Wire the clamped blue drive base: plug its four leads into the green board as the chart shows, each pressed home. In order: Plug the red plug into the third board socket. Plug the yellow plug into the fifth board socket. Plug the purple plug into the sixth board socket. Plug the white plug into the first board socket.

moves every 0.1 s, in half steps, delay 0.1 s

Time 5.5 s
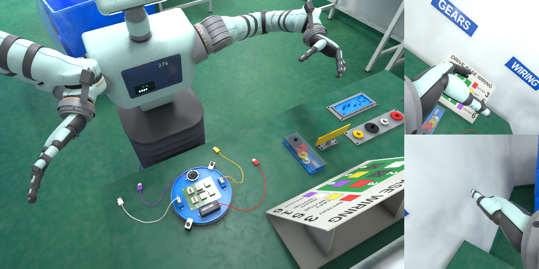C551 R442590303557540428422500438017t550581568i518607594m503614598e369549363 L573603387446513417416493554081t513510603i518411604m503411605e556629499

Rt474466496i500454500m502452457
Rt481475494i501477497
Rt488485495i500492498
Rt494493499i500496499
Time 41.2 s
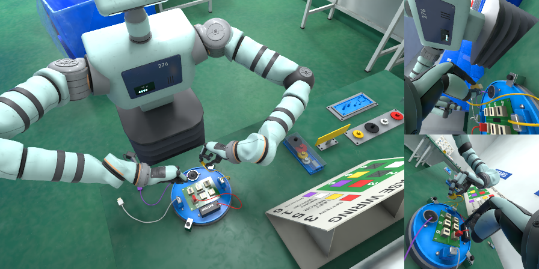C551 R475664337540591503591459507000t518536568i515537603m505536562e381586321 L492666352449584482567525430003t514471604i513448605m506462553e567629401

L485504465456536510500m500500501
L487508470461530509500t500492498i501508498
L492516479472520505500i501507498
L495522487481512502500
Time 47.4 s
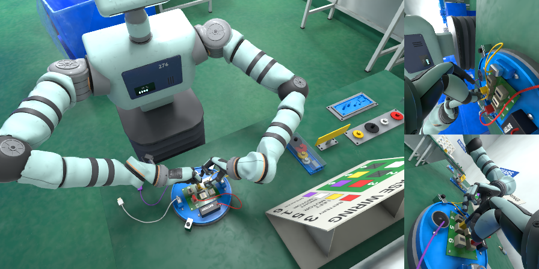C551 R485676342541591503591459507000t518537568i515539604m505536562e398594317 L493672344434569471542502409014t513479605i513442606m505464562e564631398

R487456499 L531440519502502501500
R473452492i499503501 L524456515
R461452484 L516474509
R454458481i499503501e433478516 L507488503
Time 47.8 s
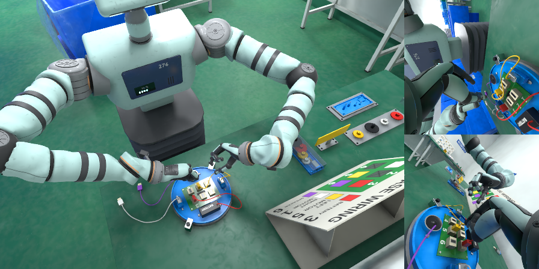C551 R481667341541591503591459507000t518537568i515538604m505536562e388586320 L501659348434569472541502409014t513479605i513442606m505464563e570623403

R452468480
R463476485 L499498502
R477484492i500499500
R488492497i500499500
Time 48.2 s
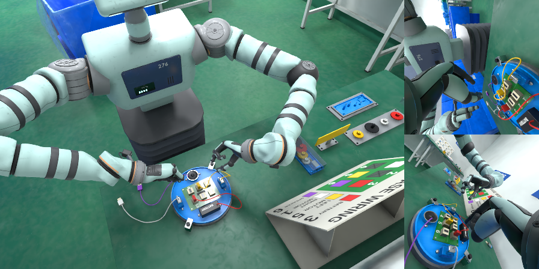C551 R472660336541591503591459507000t518537568i514540604m505536562e376585323 L502658348434569472541502409014t513479605i513442606m505464563e570623403

Ri500499500
Ri500501500
R501498503i500501500
hold
Lt513495500i500494500m500499503
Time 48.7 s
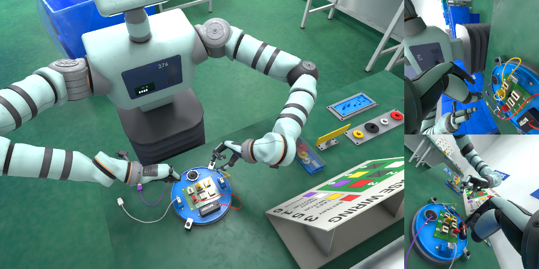C551 R471660336541591503591459507000t518537568i515539604m505536562e375585323 L502659348434569472541502409014t513479605i513442606m505464563e570623403

Ri500501501 Lt533480494i499469496m498490527
Lt542463481i503451487m496454543
Lt531451468i508449478m495417525
Lt504449462i508468482m500417496
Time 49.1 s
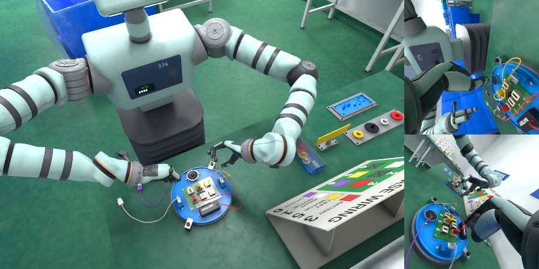C551 R471660336541591503591459507000t518537568i515539604m505536562e375585323 L502659348434569472541502409025t557448589i515397596m501423607e570623403

Li507486489
Lt490485489i504495495m503489492
Lt498500502i499506506m501506505
Lt497512508i493531520m500537517
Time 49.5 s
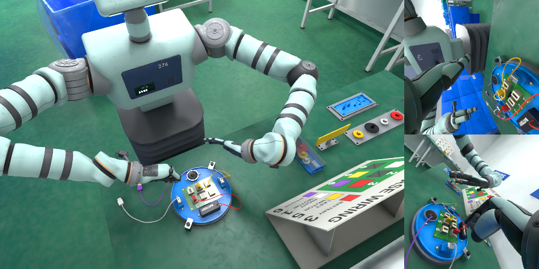C551 R471660336541591503591459507000t518537568i515540604m505536562e375585323 L502659348434569472541502409022t551416564i521383586m503378592e570623403

Lt490523511i492560522m500573501
Lt478533506i496567513m501577470
Lt470535495i500550501m502550461
Lt477535494
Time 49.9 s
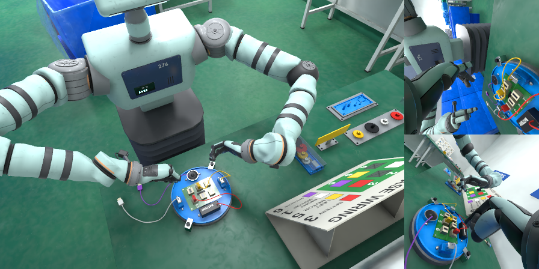C551 R471660336541591503591459507000t518537568i515540604m505536562e375585323 L502659348434569472541502409000t541426576i513445608m504461576e570623403

Lt478536492i500513497
Lt481535493i500509498
Ri500501501 Lt481535492i499508498m500501498
Rt500500506i499508502 Lt482535492
Rt498493524i498523503 Lt482535492i498508498m500501498
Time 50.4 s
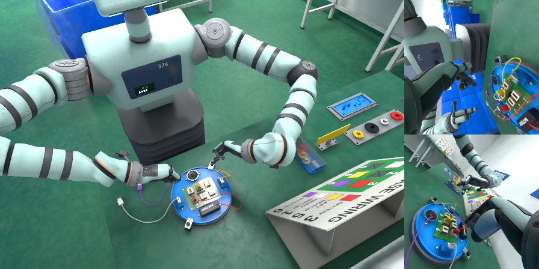C551 R471660336541591503591459507000t518537569i515541605m505536562e375585323 L502659348434569472541502409000t541426576i512448607m505464566e570623403

Rt496472535i498539501 Lt483536491m500500498
Rt496457529i499541498 Lt483535492m500500498
Rt497461514i500532496 Lt483537490i498508498
Rt498475502i500518496 Lt485536491i497508498m500500499
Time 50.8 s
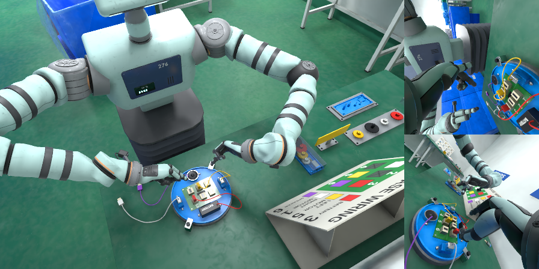C551 R471660336541591503591459507045t514501605i513580606m505536562e375585323 L502659348434569472541502409000t541426576i512448607m505464564e570623403

Rt499489498 Lt486536491i497507498m500500499
Lt485538490
Lt485538490
Lt485538490i497508498
R497498503504500502500t500510501i500495501 L499498502502496501500t486536491i497509498
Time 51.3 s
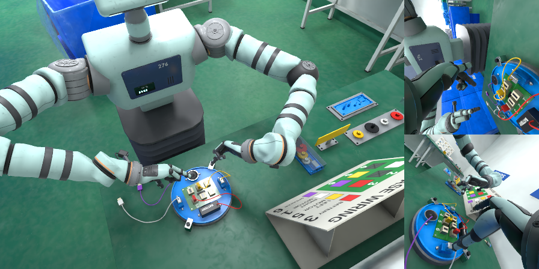C551 R471660336541591503591459507060t513490603i513589604m505536562e375585323 L502659348434569472541502409000t541426576i512448607m505464563e570623403

R488500503506496505500t500516501i500489501 L497498501504492500500t486536491i497509498
R476506504515492511500t500515501i500489501 L497496503510482502500t485538490i497509498
R460512501523490517500t500513500i500488500 L495496502517472506500t486537491
R443518500530486525500t500513500i500487500 L493498501523462506500t486537490
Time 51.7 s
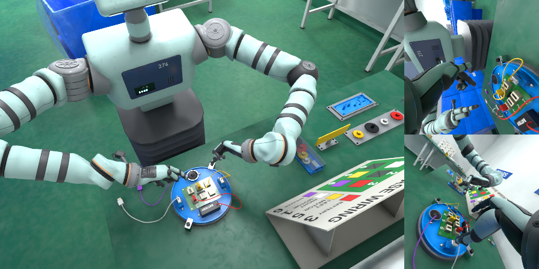C551 R468661336536593510593463508042t513503604i513579605m505536562e370589324 L502659348435570470548507412000t541426576i512446608m505464563e571624404

R431524501539482531500t500513500i500487500 L490498502527454508500t486536491
R426524503544480533500t500505500i500488500 L490498502529448509500t485538490
R426524503547480532500t500502500i500495500 L493498501529448509500t486537491
R430526503543480531500t500501500i500495500 L493498501531448510500t486537490i497508498
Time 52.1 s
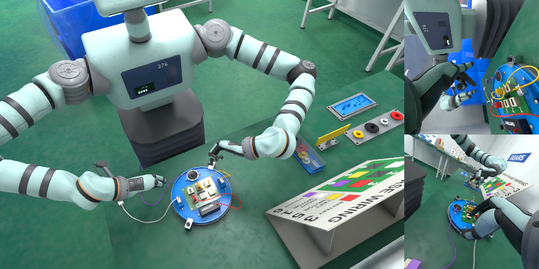C551 R450667337509590543598484513021t513516605i513563605m505536562e359602327 L500659347444574463576528441000t541426576i512448607m505464563e574629414

R438530505538482528500t500503500i500498500 L491498500531448510500t485538490
R449536505530484525500i500496499 L491498500529448509500t485538490
R464542508521488516500t501512497i501487497m500500498 L491498500531446510500t485538490i497508498
R479540508513494510500t500502500i500498500m499500500 L491498500532446508500t486537491
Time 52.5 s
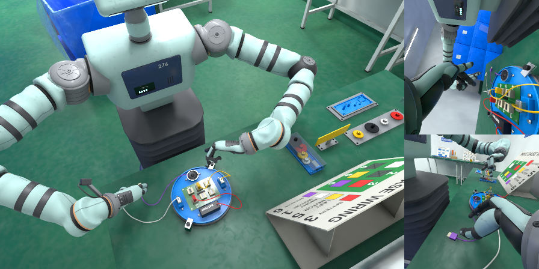C551 R437674339487575565597498522016t513519604i513559605m505536562e362607325 L498659347455580461589542484000t541426576i512447607m505464563e576628421

R490536507t500499500i500503501m500500501 L491498500530448507500t486537491i497508498
R498528505 L491498500529450509500t485538490
R500518504 L492498498527452508500t486537491
R500510504 L494498499523456506500t486537490e501406474
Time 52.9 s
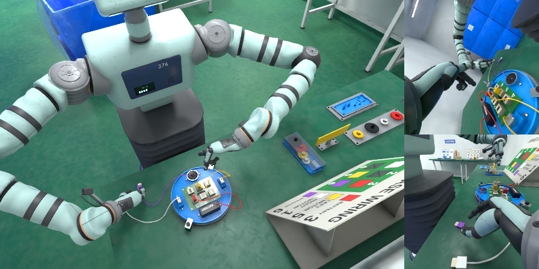C551 R435682340484572568597500524015t513520604i513559605m505536563e364611324 L497660346465587465584546530000t541426576i512447608m505464563e578618422

L493496501517470506500t486537491
L485494504514484504500t485538490i497508498e498512495
L489496504512486503500t486537490i497508498e498608523
L502498501508482502500t486537490e492626532
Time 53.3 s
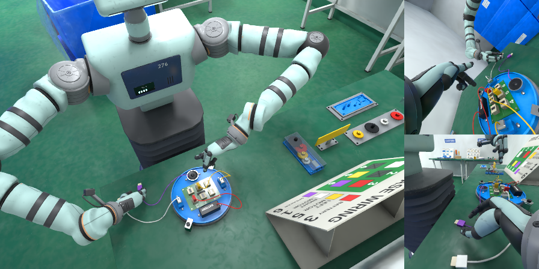C551 R435683340484572567597500524016t513520604i513559605m505536563e364611324 L495660346469590470574543551000t541426576i512447607m505464563e578619421

L504498500508482502500t485538490i497509498e487606525
L500498500507484503500t485538490e478586514
L500498500504488502500t485538490e482558510
Lt486537491
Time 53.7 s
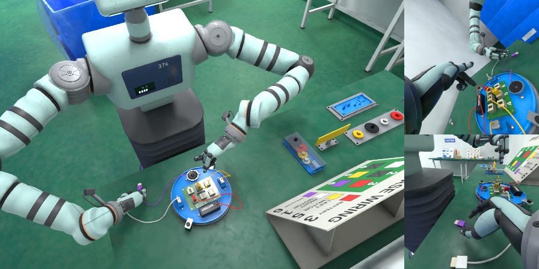C551 R435683340484572567597500524016t513520604i513559605m505536563e364611324 L496660346471591472566541563000t541426576i512447607m505464563e575637425

R499498502 L498498504500498500500t486537491
Lt485538489
Lt486537491i497508498
R499500506 Lt486537490
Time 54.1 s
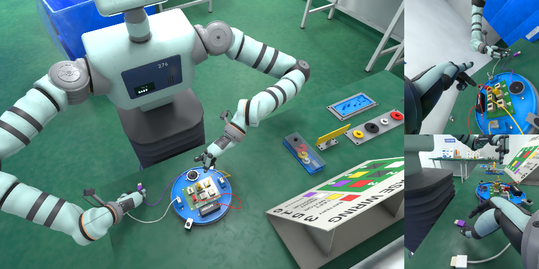C551 R435683340484572567597500524016t513520604i513559605m505536563e364612324 L496660346471591471565541564000t541426576i512448607m505464563e574638425

R501504512500498500500 Lt486537491
R502510521 Lt485538490i497508498
R503516528 Lt486537490
R504518526 Lt486537490
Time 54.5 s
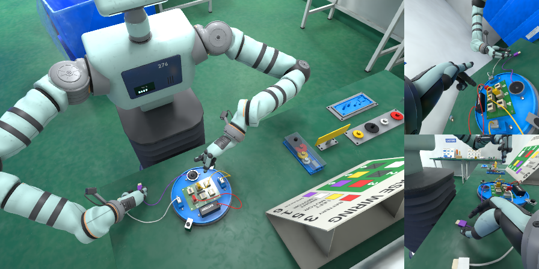C551 R435685343483572567597500525016t513520604i513559605m505536563e365613324 L496660346471591471565541564000t541426576i512447607m505464563e574638425

R503516517 Lt485538490
R500510509 Lt485538490
R498506504 Lt485538490i497508498
Lt486537491i497508498
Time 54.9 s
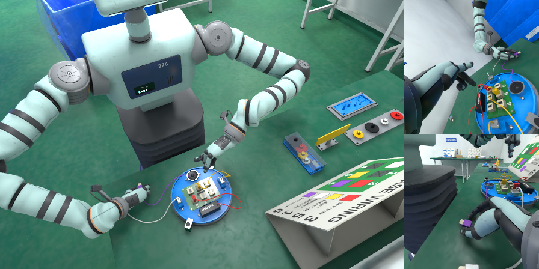C551 R436689346483572567597500525016t513520604i513559605m505536563e365615324 L496660346471591471565541564000t541426576i512448607m505464563e574638425

R499502502i499501500 Lt486537491
Rt498499500 Lt485538489
Lt486537491
Lt486537490
Rt498504500i499497500 Lt486537491
Lt485538490i497508498
Rt499504500i499496500 Lt486537490
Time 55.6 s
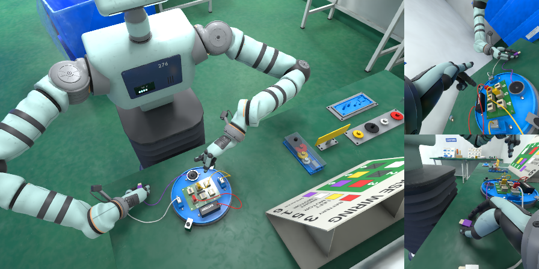C551 R436689346483572567597500525014t514521604i513558605m505536563e365615324 L496660346471591471565541564000t541426576i512448607m505464563e574638425

Rt498504500i499495500 Lt486537490
Rt499504500 Lt485538490i497508498
Ri500494500 Lt485538490
Rt499504500i500493499 Lt485538490
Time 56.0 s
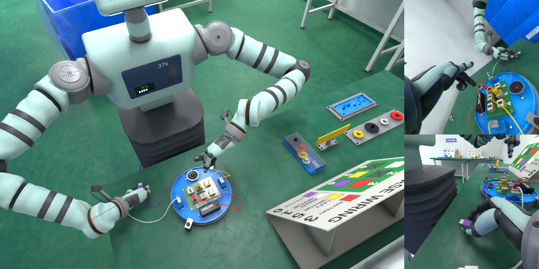C551 R436689346483572568597499525009t514525604i513557606m505536563e365615324 L496660346471591471565541564000t541426576i512447608m505464563e574638425

Rt499504500i500493499 Lt486537491
Ri500493499 Lt486537491
Rt499501499i500498499 Lt485538489i497508498
Rt499506498i500492497m500500498 Lt486537491i497508498
Rt500513496i502486495m500500497 Lt486537490
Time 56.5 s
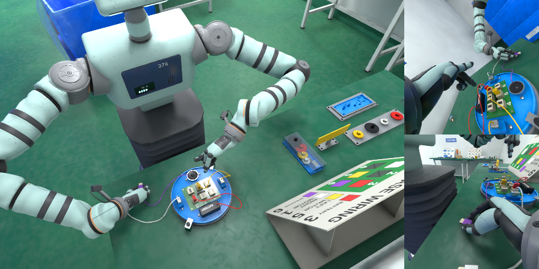C551 R436689346483572567597500525006t514526604i514553606m505536563e365615324 L496660346471591471565541564000t541426576i512447607m505464563e574638425

Rt500516494i502484494 Lt486537491i497508498
Rt500515495i502485495m500500497 Lt485538490
Rm500500497 Lt486537490i497508498
Lt486537490
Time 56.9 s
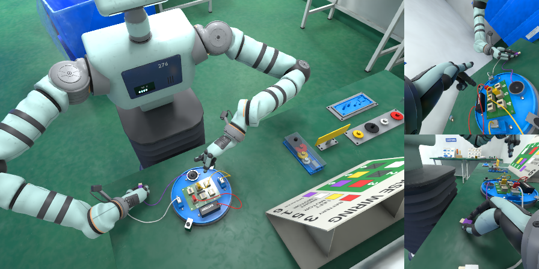C551 R436689346483572567597500525003t514528604i513551605m506536560e365615324 L496660346471591471565541564000t541426576i512447607m505464563e574638425

Lt485538490
Rm500500497 Lt485538490
Lt485538490
R497498501 L498498499t486537491i497508498
R497492501m500500498 L496498498t486537491e494514495
R501478503498498499500 L494500499t485538489e491522496
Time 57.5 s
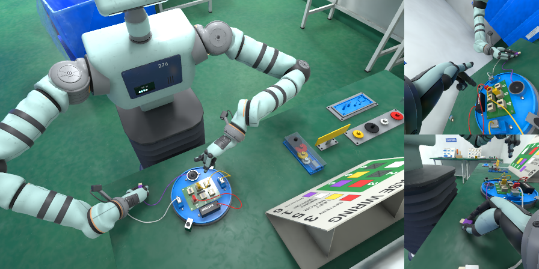C551 R436689346483572567597500525004t514528604i513551605m506537555e365615324 L496660346471591471565541564000t541426576i512447607m505464563e574639425

R504464502496494494500t500510497i502490497m500501498 L491504500t486537491i497508498e489522495
R511456501491486485500t500506498i501494498 L487506499t486537490e486522492
R520454500487478474500 L486508496t486537491i497508498e484524491
R527456499485472467500 L486508496t485538490e484526491
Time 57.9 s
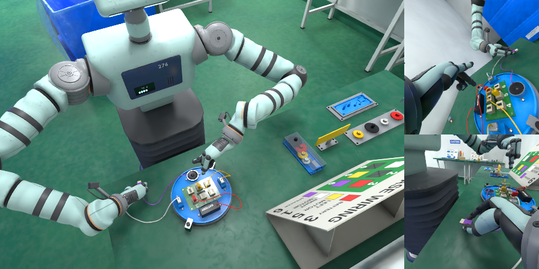C551 R438681345484577562594493532005t513527604i513551605m506538553e365611324 L494662345471591471565541564000t541426576i512447607m505464563e571644424

R531460499483466461500 L488506497t486537490e485524493
R531460499480462458500 L492504498t486537490e487520494
R531460499481462456500 L496502500t485538490e488518497
R533464500481462456500t500508498i501492498 L497500501t485538490e492514498
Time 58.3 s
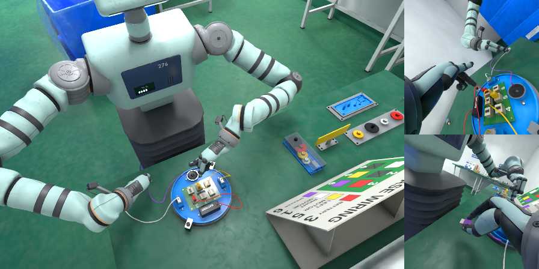C551 R445673344495588547577473558005t513527604i513551605m506538553e368610322 L491663344471591471565541564000t541426576i512448607m505464563e568649423

R534466498481464456500t501510497i502491497 Lt485538490i497508498
R534472498480464458500t501511496i502489496 L499498502t486537491
R537480497478464457500t501513496i502487495 Lt486537491
R539488496479462455500t502514495i502486495 Lt485538489i497508498
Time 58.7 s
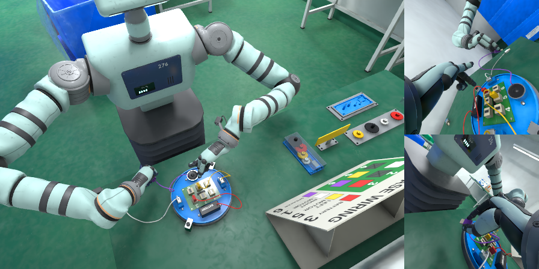C551 R453667343514593534545463581004t513528604i514551605m506538553e373611320 L491664344471591471565541564000t541426576i512447607m505464563e568650423

R540496494481462456500t501515495 Lt486537491
R542500495478464457500t502515495 Lt486537490
R542500495478464457500i502486495 Lt486537491
R540500494479464455500t501510497i501490497e539510491 Lt485538490
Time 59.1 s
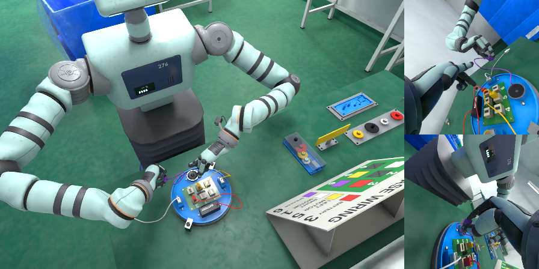C551 R463666341537589526507469595004t513528604i513551605m506538553e381615318 L491664344471591471565541564000t541426576i512447607m505464563e568650423

R543500493479464455500t501508498i501491498 Lt486537490i497508498
R540502494480464458500t501505498i501494498 Lt486537490
R538504493479466460500t501505499 Lt485538490
R531510494482474468500 Lt485538490i497508498
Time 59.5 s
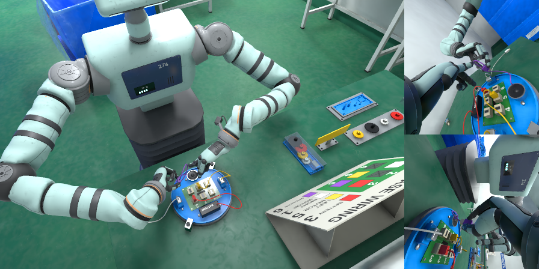C551 R473667339557577527472487595005t513527604i513551605m506538553e389618317 L491664344471591471565541564000t541426576i512447607m505464563e568650423

R522518499488482477500 Lt485538490
R512524499493488486500t500507498 Lt486537491
R503528499 Lt486537491
R499524502499500497500m500500501 Lt485538489
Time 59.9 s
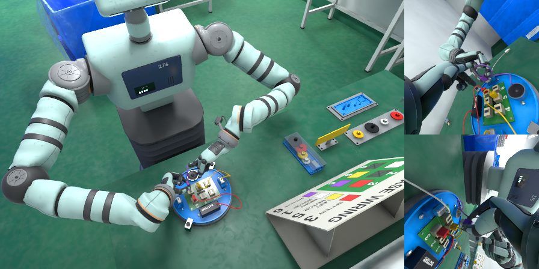C551 R478671338565570530459499591005t513527604i513551605m506538553e393622317 L491664344471591471565541564000t541426576i512447607m505464563e568650423

R499516502t500506498i501493498 Lt486537491i497508498
R499510502 Lt486537490i497508498
R499504502 Lt486537491
R499500502 Lt485538490i497508498
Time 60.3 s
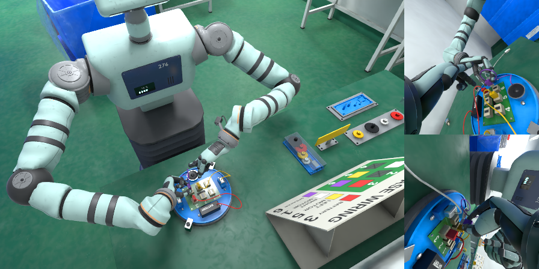C551 R478675338566569530459500591005t513527604i513551605m506538554e393623317 L491664344471591471565541564000t541426576i512447608m505464563e568650423

Lt486537490
Lt486537490
Lt485538490
Lt485538490i497508498
Lt485538490i497508498
Lt486537491
Lt486537491
Lt485538489
Lt486537491
Lt486537490
Lt486537491i497508498
Lt485538490
Lt486537490
Lt486537490i497508498
R498498504498498499500 L492500498t485538490e490510493
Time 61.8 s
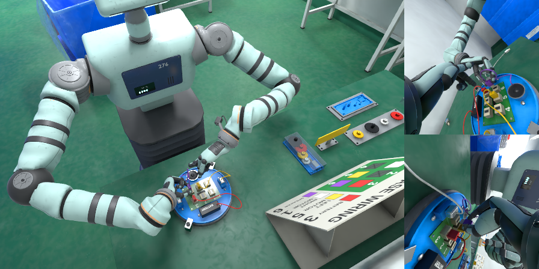C551 R478676338566569529459500591005t513527604i513551605m506538554e393623317 L491664344471591471565541564000t541426576i512448607m505464563e568650423

R498500504498496499500 L482506492t485538490e477526487
R499504502498496499500 L471514482t485538490e462544478
R499506502 L462522476t486537491e446556473
R499504502 L463526479t486537491i497508498e445554481
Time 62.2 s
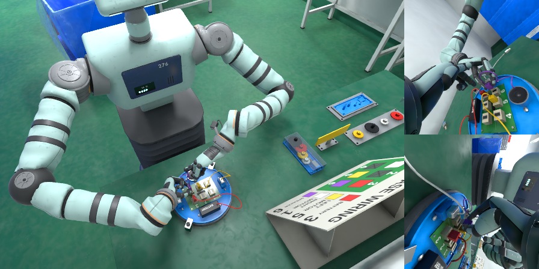C551 R478677338565569530457501590005t513527604i513551605m506538554e394624317 L486667340471591472565541564000t541426576i512448607m505464563e560659419

R499502502 L472526489500500500500t485538489e452544494
L481522498t486537491e466534502
L491514500t486537490i497508498e476524504
R499498502 L497510501t486537491e485516504
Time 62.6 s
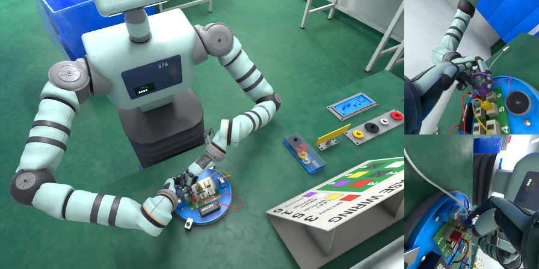C551 R478678338565569530457501590005t513527604i513551605m506538554e394624318 L481673338471591472565541564000t541426576i512448607m505464563e552666419

R499500502 L497508501t485538490e492508503
R501500503 L499508502t486537490i497509498
R501500503 L501508503t486537490i497510497
R501502503 L501510503t485538490i498511497
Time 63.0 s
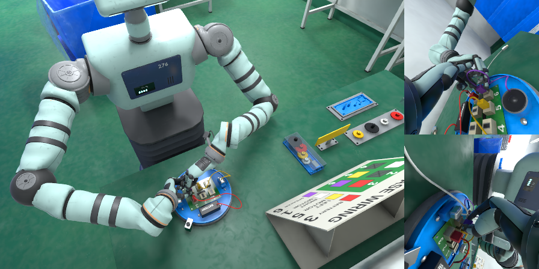C551 R478678338565569530457501590005t513526604i513551605m506538554e394624318 L481675338471591472565541564000t541426576i512448607m505464563e551668420

R501502503 L501510503t485538490i498512496
R499502502t500508498i501493498 L501510503t485538490i498514496
R499502502t500509498i502491498m500500499 L501510503t486537491i499515495
R499500502t499508498i501493498 L501510503t486537491
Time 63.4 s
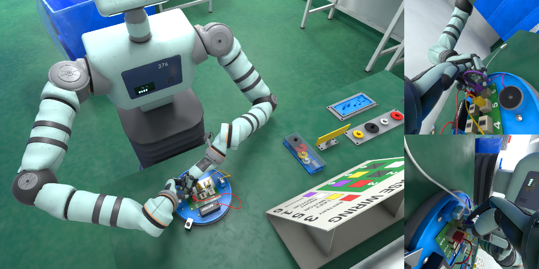C551 R479679338565569530457501590005t514526604i513550605m506538553e394625318 L481677339471591471565541564000t541426576i513449607m505464563e551669421

R499500502t500507498i501494498 L501512503t479546484i500516495
R499500502t500509498i501493498 L502510501t479547482
Rt500510497i501491497 L502506501t477547483i500515495
Rt501512497i502490497 Lt474547482i501516495
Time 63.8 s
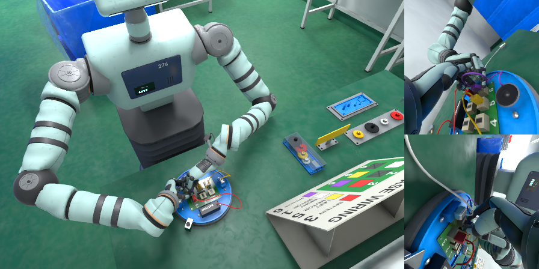C551 R479680338566569530457501590005t513526604i513549605m506538553e394626318 L481678339470591471565541564000t541426576i513452607m505464563e550669422

Rt501513496i502490496 Lt474545484i501519493
Rt500515495i502488495 Lt473545484
R497494501499500502500t500514495i502487495 Lt472544484i500518493
R500496500t500507497i501492497 Lt469545482i494514493
